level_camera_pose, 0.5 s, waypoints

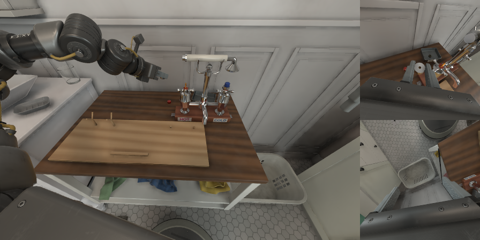R 462 187 225, 0 100 0, -96 0 28, 110. L -75 238 522, 55 53 65, 77 -1 -64, 26. Base. Head 16 44. Camera 458, 0 70 72, 100 0 0
R616547306500600500404500528110 L481559381555553565577499436026 B500500500 E500500

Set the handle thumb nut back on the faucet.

L505559376529553579594499466010
